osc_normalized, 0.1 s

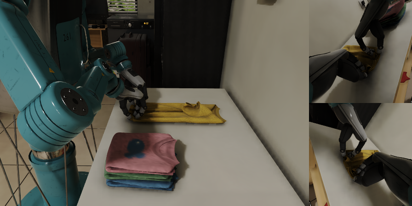R 332 -23 757, 0 14 -99, 86 51 8, 10, tips 16 34 124, 21 59 125, 4 58 125. L 334 64 757, 1 -14 -99, -87 49 -8, 5, tips 16 -36 125, 21 -57 126, 4 -56 125. Base. Camera 421 -729 1152, -2 90 -44, 100 2 0

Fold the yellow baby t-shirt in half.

[0.011, 0.008, 0.002, 0.000, 0.000, 0.000, 0.94, 0.000, 0.007, 0.000, 0.000, -0.006, 0.001, 0.000, -0.013, 0.002, 0.006, -0.002, 0.000, 0.000, 0.000, 0.000, 1.00, 0.001, -0.013, 0.001, 0.000, 0.016, 0.001, 0.000, -0.023, 0.000, 0.000, 0.000, 0.000]
